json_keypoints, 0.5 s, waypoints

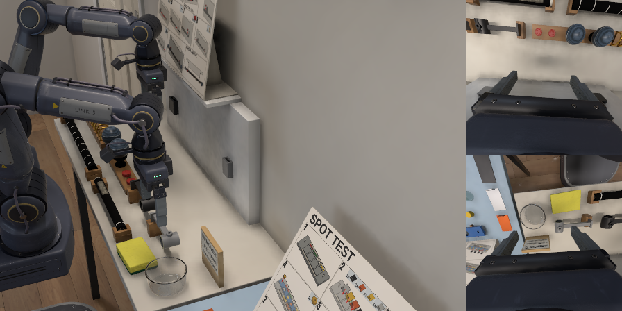R 317 -438 192, 0 0 -100, 0 100 0, 110. L 444 -1 228, 0 0 -100, 0 100 0, 110. Base. Camera 32 -1609 954, 33 82 -47, 92 -38 -2
{"right": {"points": [317.2, -437.8, 312.2, 317.2, -502.6, 192.1, 317.2, -372.6, 192.3]}, "left": {"points": [443.6, -1.6, 347.8, 443.7, 63.6, 227.9, 443.6, -66.4, 227.7]}, "base": [0.0, 0.0, 0.000]}

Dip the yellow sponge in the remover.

{"right": {"points": [320.5, -420.4, 296.7, 322.5, -476.5, 179.9, 306.4, -380.0, 174.4]}, "left": {"points": [428.7, 28.7, 341.6, 419.5, 69.9, 220.6, 431.1, -19.3, 222.8]}}
